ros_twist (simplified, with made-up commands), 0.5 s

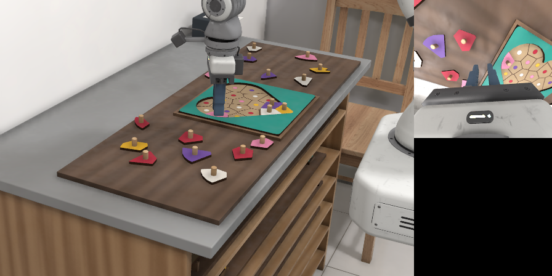R 495 -40 68, 0 -1 -100, 45 -89 1, 20. Camera 41 1165 617, 33 -84 -44, -92 -39 4

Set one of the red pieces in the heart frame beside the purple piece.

twist: {linear: {x: 0.093, y: 0.237, z: 0.000}, angular: {x: 0.01, y: -0.01, z: 1.36}}
gripper: {position: 0.020}
